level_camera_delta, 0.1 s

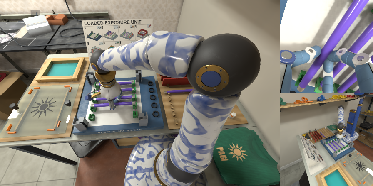R -126 507 319, -2 100 -1, -8 1 100, 7, tips 0 -18 145, 5 7 141, -5 7 141. Base. Head -5 53. Camera 580, 0 80 60, 100 0 0

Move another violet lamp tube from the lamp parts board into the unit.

R500510499501500500517t500532478i474481473m526481474 B500500500 E499500
